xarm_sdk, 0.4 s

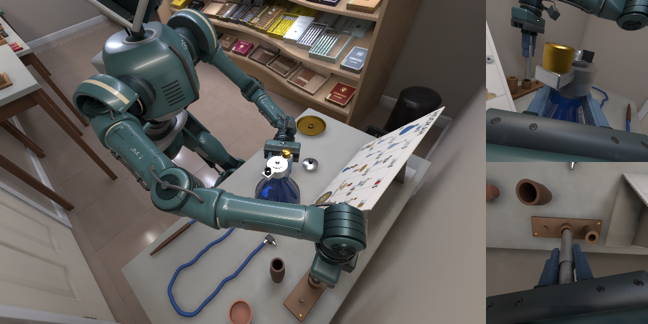R 632 -343 156, 0 0 -100, 13 99 0, 21. L 465 -132 160, 12 -99 0, -99 -12 0, 46. Base. Camera 575 -519 722, -31 55 -77, 93 36 -11
right.set_servo_cartesian([631.5, -343.4, 156.1, -179.8, 0.3, 172.4])
right.set_gripper_position(162)
left.set_servo_cartesian([465.3, -131.9, 160.2, -50.0, -89.8, 146.7])
left.set_gripper_position(359)
base.move(0.0, 0.0, 0.0)

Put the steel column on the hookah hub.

right.set_servo_cartesian([601.9, -303.9, 219.5, -179.6, 0.0, 182.6])
right.set_gripper_position(8)
left.set_servo_cartesian([465.4, -131.9, 159.3, -99.2, -89.4, 195.9])
left.set_gripper_position(281)
base.move(0.1, 0.0, 0.0)
